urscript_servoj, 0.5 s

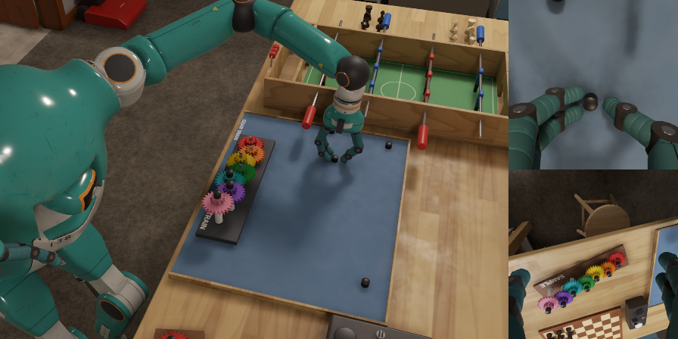R joints 125 110 -53 133 130 -91 -38, 334 -250 251, 16 23 -96, -17 96 20, 126, tips 0 -75 146, 12 74 147, -12 74 147. L joints 88 97 -65 88 -79 84 25, 495 493 31, -4 -1 -100, 98 20 -4, 19, tips 0 19 146, 12 -17 147, -12 -18 147. Torso joints 362. Base. Camera 855 -462 952, -38 61 -70, 85 53 0
servoj([2.1763, 1.9233, -0.9299, 2.3271, 2.2682, -1.5933, -0.6613]) # right
rq_move(0) # right
set_thumb([0.000, -0.075, 0.146]) # right
set_index([0.012, 0.074, 0.147]) # right
set_middle([-0.012, 0.074, 0.147]) # right
servoj([1.5337, 1.7014, -1.1418, 1.5340, -1.3756, 1.4589, 0.4296]) # left
rq_move(216) # left
set_thumb([0.000, 0.019, 0.146]) # left
set_index([0.012, -0.017, 0.147]) # left
set_middle([-0.012, -0.018, 0.147]) # left
set_torso([0.362])
set_base([0.000, 0.000, 0.0000])

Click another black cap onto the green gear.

servoj([1.5322, 1.6990, -1.1422, 1.5340, -1.3767, 1.4551, 0.4311]) # left
rq_move(237) # left
set_thumb([0.000, 0.014, 0.146]) # left
set_index([0.012, -0.012, 0.147]) # left
set_middle([-0.012, -0.013, 0.147]) # left
set_base([0.000, 0.000, 0.0001])
